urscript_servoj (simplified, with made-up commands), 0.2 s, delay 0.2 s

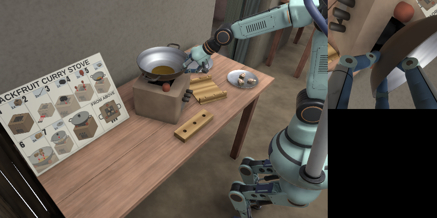R joints -7 -4 112 4 23 -8, 516 74 260, 61 12 -78, 77 15 62, 0, tips 0 -11 146, 4 3 145, -5 3 146. Torso joints 191. Base. Camera 117 963 899, 37 -64 -68, -87 -50 0
servoj([-0.1246, -0.0677, 1.9497, 0.0695, 0.4099, -0.1362])
rq_move(255)
set_thumb([0.000, -0.011, 0.146])
set_index([0.004, 0.003, 0.145])
set_middle([-0.005, 0.003, 0.146])
set_torso([0.191])
set_base([0.000, 0.000, 0.0000])

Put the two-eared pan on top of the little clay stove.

servoj([-0.1215, -0.0574, 1.9849, 0.0873, 0.3505, -0.1560])
rq_move(186)
set_thumb([-0.001, 0.018, 0.126])
set_index([-0.030, -0.017, 0.108])
set_middle([0.027, -0.011, 0.120])
